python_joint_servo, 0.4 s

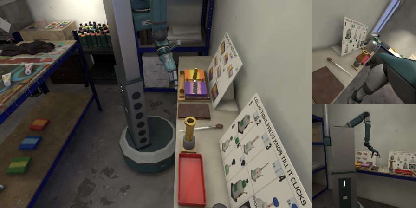R joints 98 47 136 -47 15, 23 -432 217, 14 -15 -98, -34 -94 10, 71, tips 15 -12 123, 15 105 123, 6 43 74. Torso joints 898. Base. Camera -360 -1125 735, 29 72 -64, 91 -42 -6
arm.servo_j([1.711, 0.828, 2.370, -0.818, 0.261])
arm.gripper.move(0.071)
arm.move_thumb(0.015, -0.012, 0.123)
arm.move_index(0.015, 0.105, 0.123)
arm.move_middle(0.006, 0.043, 0.074)
torso.move(0.898)
base.move(0.000, 0.000, 0.000)

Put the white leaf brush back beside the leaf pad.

finish()
